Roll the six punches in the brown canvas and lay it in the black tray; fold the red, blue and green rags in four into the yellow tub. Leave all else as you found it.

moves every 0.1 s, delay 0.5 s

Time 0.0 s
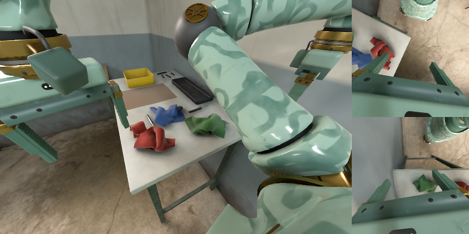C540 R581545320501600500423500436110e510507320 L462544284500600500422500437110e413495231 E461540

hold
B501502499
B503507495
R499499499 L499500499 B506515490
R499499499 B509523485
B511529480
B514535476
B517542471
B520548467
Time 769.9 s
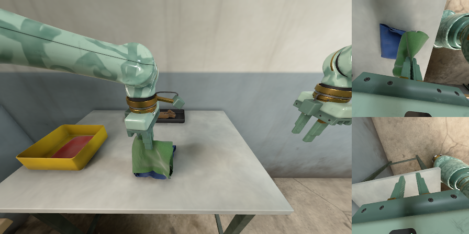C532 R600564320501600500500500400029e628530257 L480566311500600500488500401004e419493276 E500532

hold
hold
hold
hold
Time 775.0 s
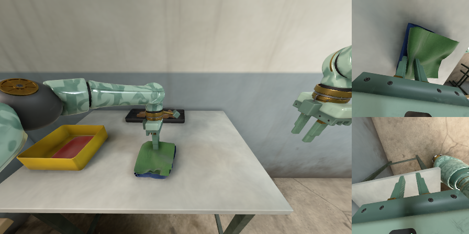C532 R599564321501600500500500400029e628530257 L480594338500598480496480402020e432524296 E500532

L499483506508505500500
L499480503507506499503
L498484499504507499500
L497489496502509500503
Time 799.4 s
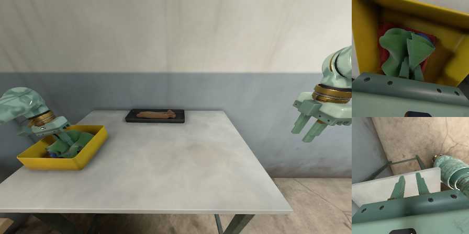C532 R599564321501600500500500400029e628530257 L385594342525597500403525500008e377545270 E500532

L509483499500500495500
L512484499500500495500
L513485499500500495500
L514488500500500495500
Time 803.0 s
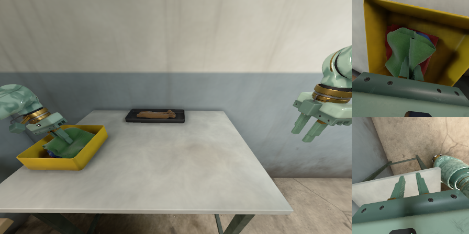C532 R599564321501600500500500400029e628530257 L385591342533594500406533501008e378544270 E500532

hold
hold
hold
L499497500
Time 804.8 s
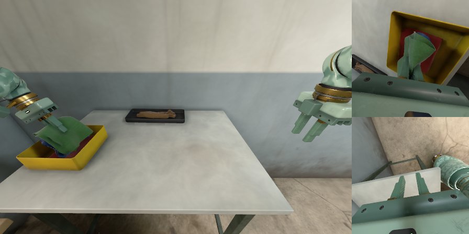C532 R599564320501600500500500400029e628530257 L388574342543590500410543500008e380537272 E500532

L509494499500500496500e502508504
L504497499e501504501
hold
hold
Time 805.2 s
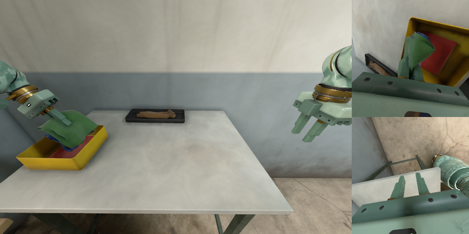C532 R599564320501600500500500400029e628530257 L396567342552585500415552500008e380538272 E500532

hold
hold
hold
hold
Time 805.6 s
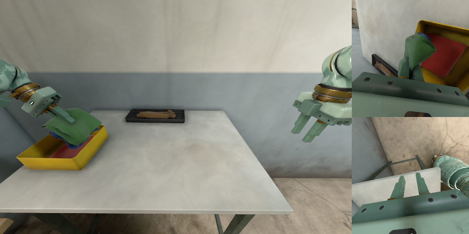C532 R599564321501600500500500400029e628530257 L400565342557582500418557500008e381542273 E500532

hold
hold
hold
hold
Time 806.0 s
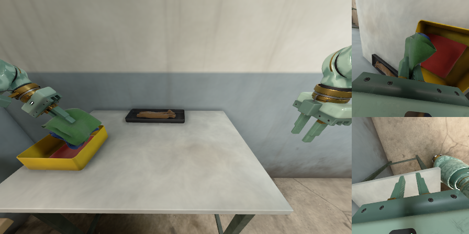C532 R599564321501600500500500400029e628530257 L400565342557582500418557500008e381542273 E500532

hold
hold
L501501500
L502504500500501499500
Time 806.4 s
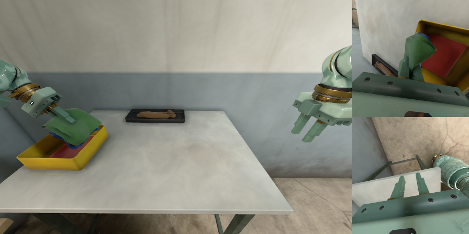C532 R599564321501600500500500400029e628530257 L400565342557582500418557500008e381542273 E500532

L502507499500501498500
L502509499500500498500
L502512499500500497500
L502514499500500497500
L501514500500500497500
L499513500
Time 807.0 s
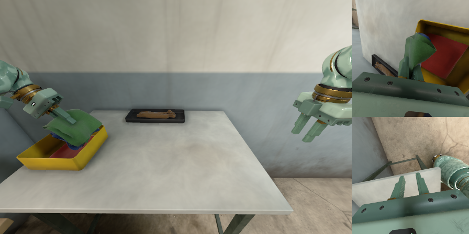C532 R599564321501600500500500400029e628530257 L401566342558582500418558501008e381542273 E500532

L496513499
L493512499
L490512499
L489511500500500501500
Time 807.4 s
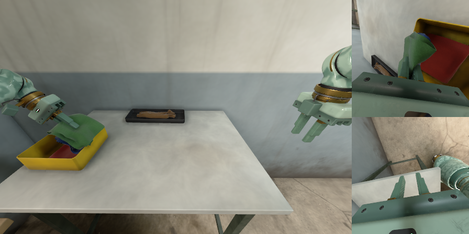C532 R599564321501600500500500400029e628530257 L402572342560580499420560500008e380546273 E500532

L488511499500500503500
L488511499500500504500
L488510499500500505500
L489509499500500505500
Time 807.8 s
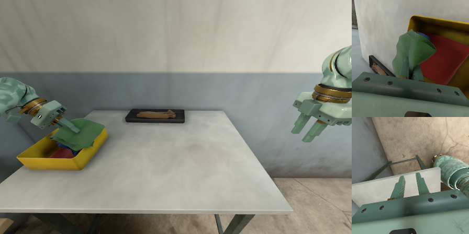C532 R599564321501600500500500400029e628530257 L399578342561579499421561500008e380548272 E500532

L490508499500500506500
L491507500500500506500
L493505500501500506500
L494505500501500505500
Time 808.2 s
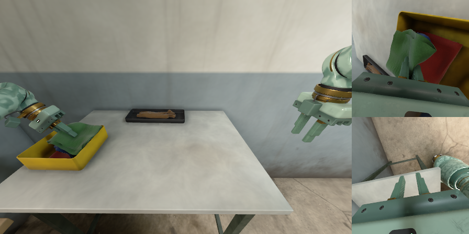C532 R599564321501600500500500400029e628530257 L394583342558582499418558500008e380550273 E500532

L493506499500500506500
L494506499500500506500
L495505499500500506500
L494505499500500505500
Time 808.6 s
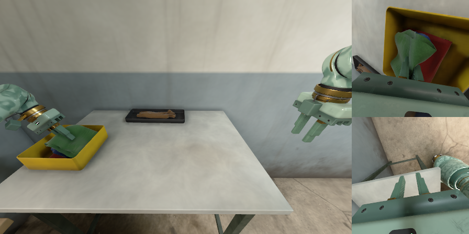C532 R599564321501600500500500400029e628530257 L390586342551586499414551500008e380550273 E500532

L494506499500500505500
L494506500500500506500
L495505500500500506500
L496504500500500504500
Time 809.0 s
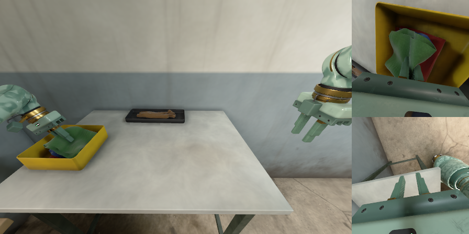C532 R599564321501600500500500400029e628530257 L387589342543590500410543501008e380550272 E500532

L496503499500500503500
L498501499500500502500
L499500499
L500500500500500501500
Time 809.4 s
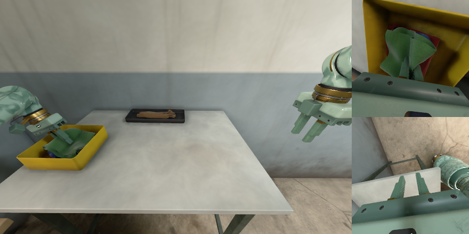C532 R599564321501600500500500400029e628530257 L385592342535594500406535501008e379551272 E500532

hold
L500499499
hold
hold
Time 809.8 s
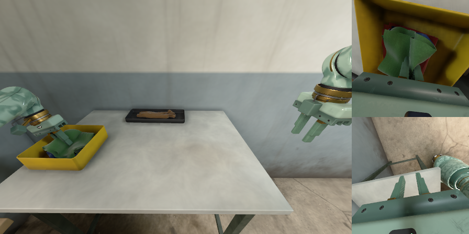C532 R599564321501600500500500400029e628530257 L384593342532595500405532501008e379551271 E500532

L499499500
L498499500501500500517
L496499499
L495499498500500500508
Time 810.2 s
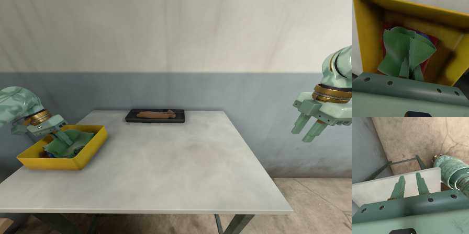C532 R599564321501600500500500400029e628530257 L384593342531595499405531501008e379551271 E500532

L495499499
L497499500
hold
hold
hold
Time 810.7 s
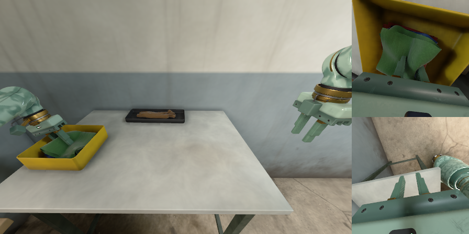C532 R599564321501600500500500400029e628530257 L383593342531595500405531501025e379551271 E500532

hold
L498497499500499501500
L496495499500499502500
L493492499500500503500
L491489499500500504500
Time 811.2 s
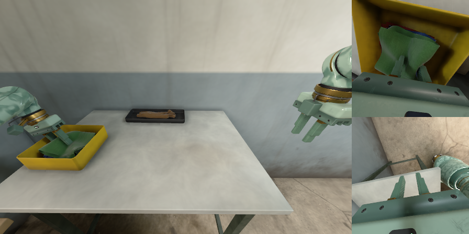C532 R599564321501600500500500400029e628530257 L381593342531595500405531501032e379551272 E500532

L490485499500500505500
L490483499500500506500
L493481500500500507500
L495480500500500507500
L498480499500500506500
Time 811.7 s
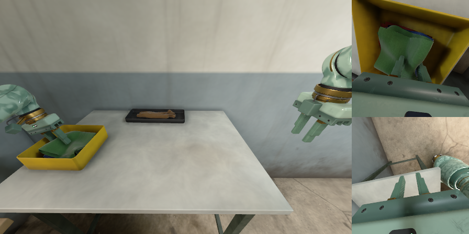C532 R599564321501600500500500400029e628530257 L380591342529596500404529500032e379550272 E500532

L500480499500500506500
L504480500500500506500
L507481500500500506500
L508482499500500506500
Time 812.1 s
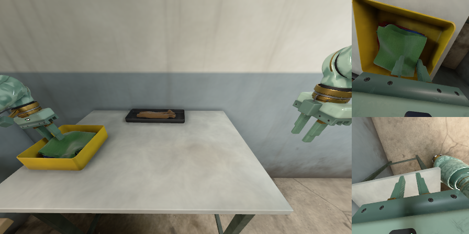C532 R599564321501600500500500400029e628530257 L376584342520598500402520500032e380546272 E500532

L508482499500500505500
L508484500500500504500
L507486500500500504500
L505490499500500503500
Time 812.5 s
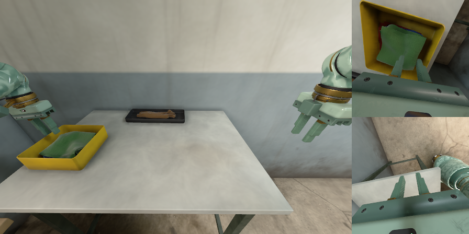C532 R599564321501600500500500400029e628530257 L376576342511599500401511500032e380542273 E500532

L503493499500500502500
hold
L501498500
hold
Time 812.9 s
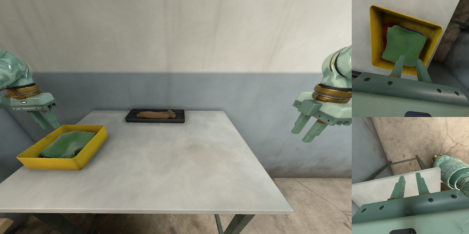C532 R599564321501600500500500400029e628530257 L379568342503600501400503500032e381538273 E500532

L500499499
L500500499
L504500500
L511501502
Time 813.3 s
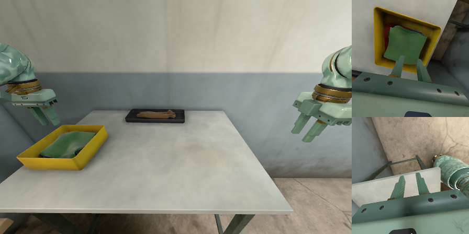C532 R599564321501600500500500400029e628530257 L381565342500600501400500500032e381536273 E500532

L519502504
L527504505
L533505506
L537505507
L538505508
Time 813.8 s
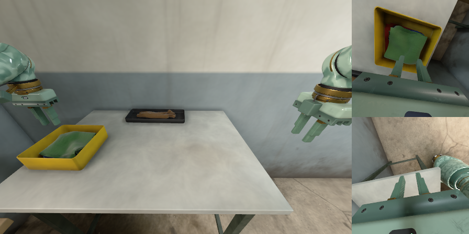C532 R599564321501600500500500400029e628530257 L382565342500600500400500500032e381536273 E500532

L538505508500500500500
L539505508
L538505508500501500500
L535504507
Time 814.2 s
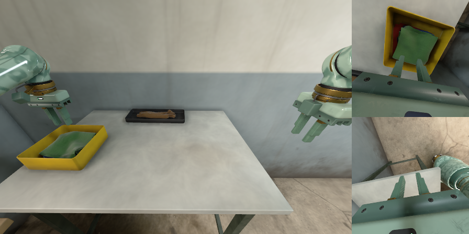C532 R599564321501600500500500400029e628530257 L392567344500600500400500500032e383536276 E500532

L529504506
L521503504
L514502502
L507500501
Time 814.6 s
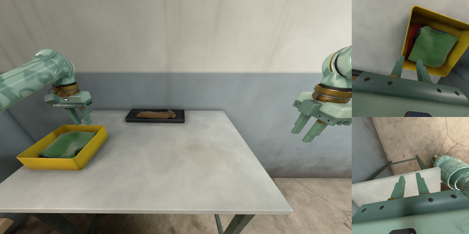C532 R599564321501600500500500400029e628530257 L409570347500600500400500500032e389536281 E500532

hold
hold
hold
L496500499
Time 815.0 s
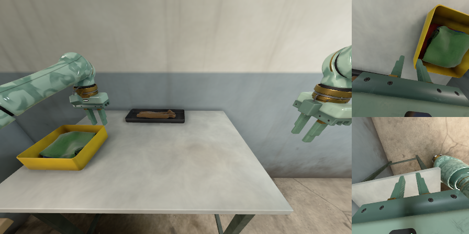C532 R599564321501600500500500400029e628530257 L421572350499600500400499500032e395536286 E500532

L491500500500500500507
L483500500
L476500501500500500509
L471501501
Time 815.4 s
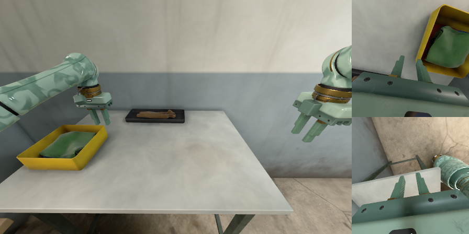C532 R599564321501600500500500400029e628530257 L423572351500600500400500501032e396536286 E500532

L468501502500500500507
L467500502
L466500502500500500506
L466502501
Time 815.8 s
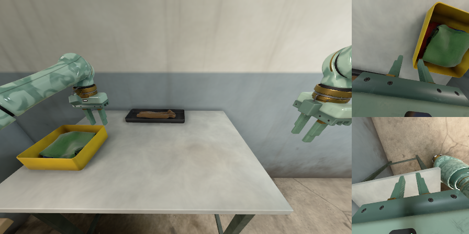C532 R599564321501600500500500400029e628530257 L418572351500600500400500501046e395536285 E500532

L467505501
L471511501
L476517501
L485520501
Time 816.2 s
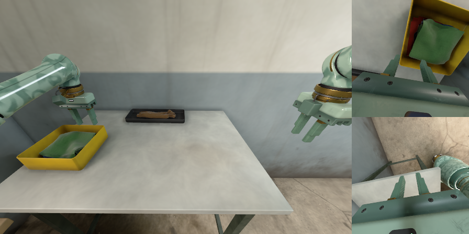C532 R599564321501600500500500400029e628530257 L404573352500600500400500501059e392537284 E500532

L492522500
L498517500
L500511500
L500505499
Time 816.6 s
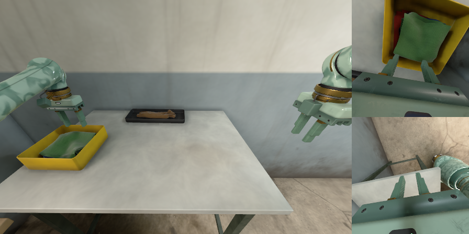C532 R599564321501600500500500400029e628530257 L391576353500600500400500501059e391539283 E500532

hold
hold
L500499500
hold
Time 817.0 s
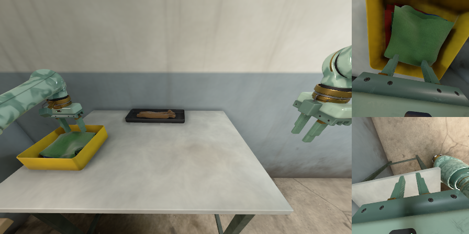C532 R599564321501600500500500400029e628530257 L388585353500600500400500501059e390544282 E500532

hold
hold
L500500499
L500502499
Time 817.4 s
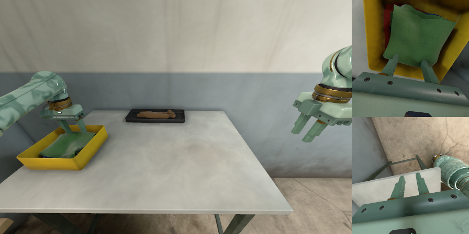C532 R599564321501600500500500400029e628530257 L388586353500600500400500501059e390544282 E500532

L500504499
L500504500
L500505500
L500505499
L500506499
L500505499
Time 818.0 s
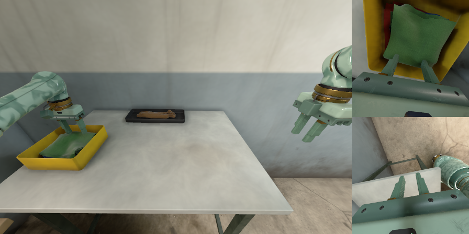C532 R599564321501600500500500400029e628530257 L388586353500600500400500501059e390545282 E500532

L500505500
L500505500
L500505499
L500505499
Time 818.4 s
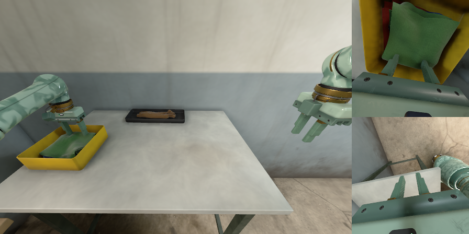C532 R599564321501600500500500400029e628530257 L388588353500600500400500501059e389546282 E500532

L500505499
L501506500500499499500
L500505500
L500505500500500500500
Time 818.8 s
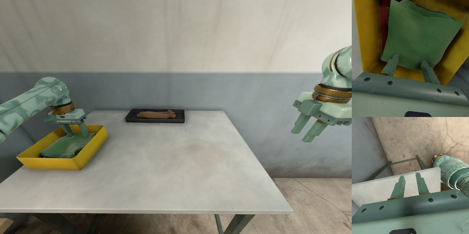C532 R599564321501600500500500400029e628530257 L388591353500600500400500501059e389547282 E500532

L500506499
L500506499
L500506500
L500506500
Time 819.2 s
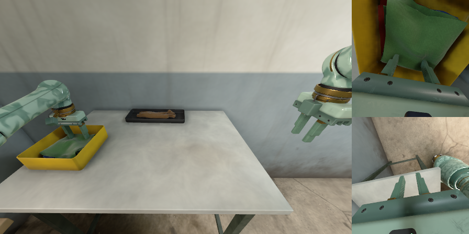C532 R599564321501600500500500400029e628530257 L388593353500600500400500500059e389548282 E500532

L500507499
L500507499
L499507499
L499500500
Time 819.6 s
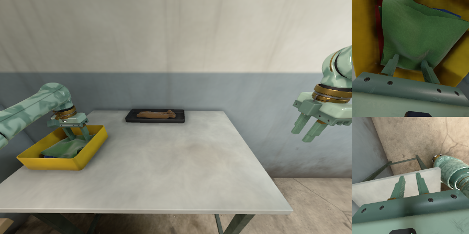C532 R599564321501600500500500400029e628530257 L388596353500600500400500500059e389550281 E500532

hold
L500501499
hold
hold
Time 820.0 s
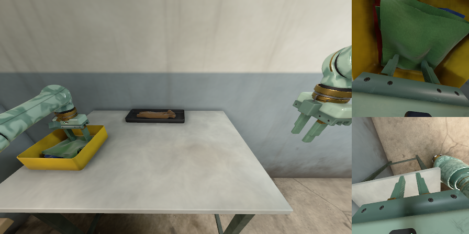C532 R599564321501600500500500400029e628530257 L388597354500600500400500500059e389550282 E500532

hold
L499498500
L499494499
L500490499
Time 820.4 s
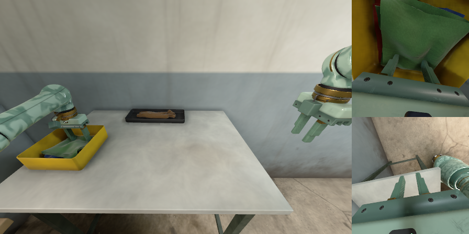C532 R599564321501600500500500400029e628530257 L388597354500600500400500500059e389550281 E500532

L500485499
L500480499
L499478498500500500503
L499479495
L499481491500500500504
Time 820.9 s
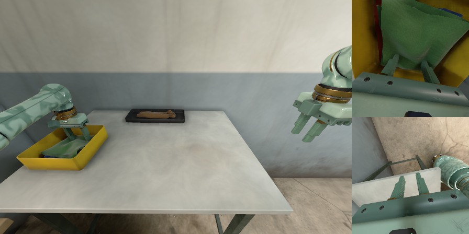C532 R599564321501600500500500400029e628530257 L388596353500600500400500500059e389550282 E500532

L499483487
L498484484500500500503
L498487484
L498489486
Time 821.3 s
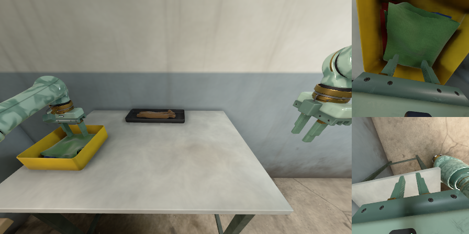C532 R599564321501600500500500400029e628530257 L388588353500600500400500500062e389546282 E500532

L499491490
L500494493
hold
L500499499
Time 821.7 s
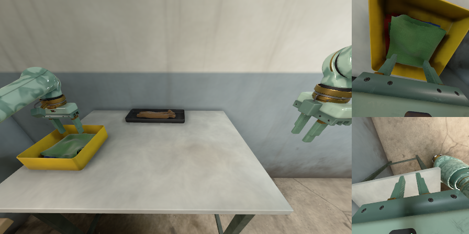C532 R599564321501600500500500400029e628530257 L387581348500600500400500500069e385543278 E500532

hold
hold
L500500496500500500505
L500501492500500500514
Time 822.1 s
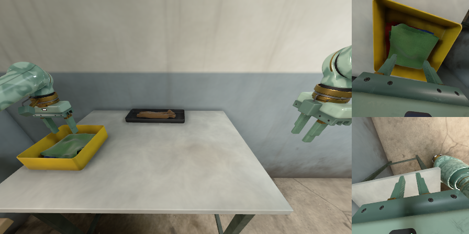C532 R599564321501600500500500400029e628530257 L387577344500600500400500500069e381542274 E500532

L500502488
L500503484500500500510
L500505481
L500508481
L499512487
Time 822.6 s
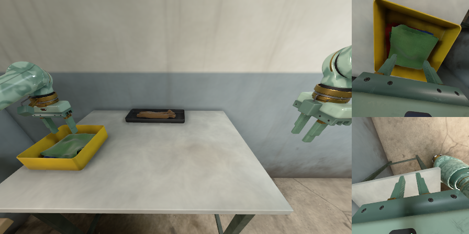C532 R599564321501600500500500400029e628530257 L387577343500600500400500500073e381542273 E500532

L500514493
L500512496
L500508497
hold
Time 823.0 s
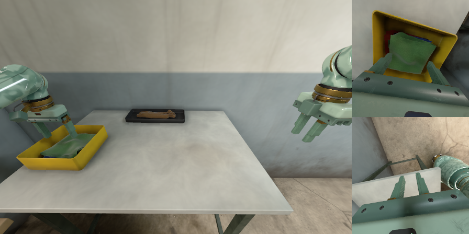C532 R599564321501600500500500400029e628530257 L387579337500600500400500500093e376543268 E500532

hold
hold
L500500500
L500501500
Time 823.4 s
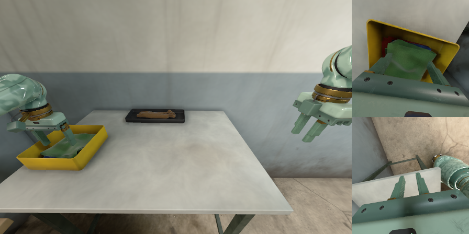C532 R599564321501600500500500400029e628530257 L387584333500600500400500500093e373545264 E500532

L500503500
L500504499
L500505499
L500505499
L500505500
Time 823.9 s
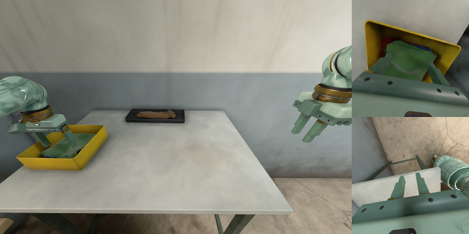C532 R599564321501600500500500400029e628530257 L387585333500600500400500500093e373546263 E500532

L500505500
L500505500
L500505499
L500505499
